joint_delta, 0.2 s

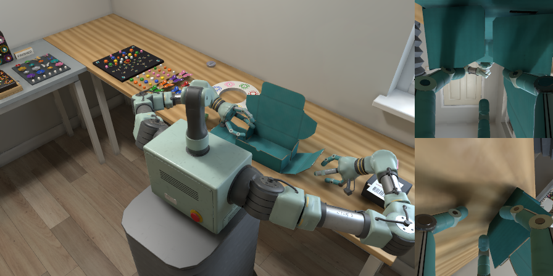R joints 64 67 -68 99 147 -80 -46, 454 -253 41, 0 74 -67, 0 67 74, 54, tips 0 -35 147, 30 18 146, -30 17 147. L joints 59 55 -67 104 -53 57 32, 455 93 98, -3 -97 -24, 85 10 -52, 64, tips 0 40 147, 35 -20 147, -35 -20 147. Torso joints 245. Base. Camera -520 -487 1032, 58 48 -66, 62 -78 -3

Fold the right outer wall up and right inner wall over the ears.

R500498500501498502502501t500500500i500500500m500500500 L492499501497500497490506t500502501i509505500m500500500 B500500500
